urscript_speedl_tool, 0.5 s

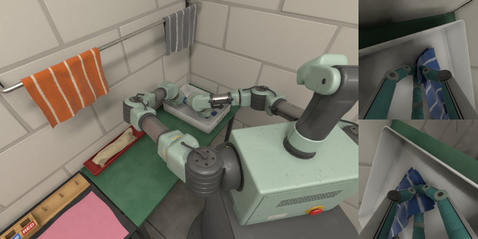R 149 775 793, 35 81 47, -49 59 -64, 0, tips 0 -6 147, 6 0 146, -9 7 149. L -7 775 899, 26 81 53, 36 -59 73, 3, tips 0 9 147, 8 -6 146, -7 -7 148. Base. Camera 1625, -2 72 70, 100 3 0

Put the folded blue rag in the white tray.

speedl(in_tool([0.000, 0.005, 0.001, 0.00, 0.00, 0.00]), a=5) # right
rq_move(187) # right
set_thumb([0.000, -0.027, 0.019]) # right
set_index([0.024, 0.015, 0.030]) # right
set_middle([-0.024, 0.014, 0.031]) # right
speedl(in_tool([0.002, -0.003, 0.001, 0.00, 0.00, 0.00]), a=5) # left
rq_move(196) # left
set_thumb([0.000, 0.025, 0.018]) # left
set_index([0.023, -0.014, 0.027]) # left
set_middle([-0.026, -0.015, 0.030]) # left
set_base([0.000, 0.000, 0.000])
